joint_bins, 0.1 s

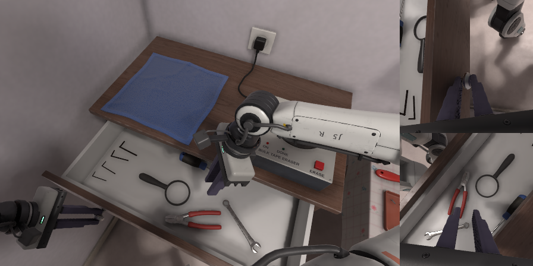R joints 11 92 -32 130 -86 65 -41, 280 -302 183, -6 29 -96, 97 -22 -12, 24. L joints 21 31 -51 108 -125 72 -80, 349 26 61, 0 -51 -86, -76 56 -33, 18. Torso joints 362. Camera 120 -206 718, 50 -19 -84, -35 -94 1

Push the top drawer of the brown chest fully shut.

129 130 129 128 130 128 127 49 128 128 128 128 128 128 128 0 128
